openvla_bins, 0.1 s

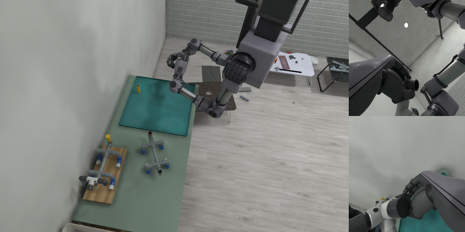R -14 -372 1673, -26 83 -49, -96 -15 24, 26, tips 12 27 123, 23 70 126, 5 66 127, -12 43 56, -28 40 51. L 77 -396 1594, 17 -76 63, -26 58 77, 27, tips 15 -23 125, 22 -64 125, 5 -66 125, -12 -43 55, -28 -40 51. Base. Camera 1428, 3 -57 -82

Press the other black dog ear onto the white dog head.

129 128 127 128 128 128 25 130 135 120 128 123 126 128 123 125 128 128 128 128 128 128 127 129 129 128 128 128 27 130 121 121 127 133 126 128 132 125 128 128 128 128 128 128 128 128 128
